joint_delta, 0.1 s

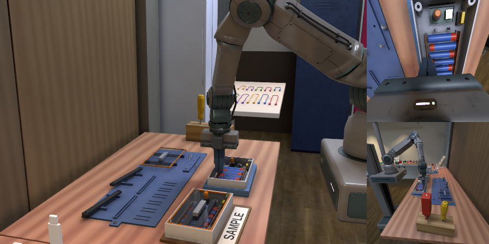R joints -20 52 -46 121 66 38 20, 464 -129 38, 0 -1 -100, -100 6 0, 2. Torso joints 590. Base. Camera 326 1020 470, 21 -95 -24, -98 -21 0

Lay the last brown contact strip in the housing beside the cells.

R499499499500499501501510 B500500500
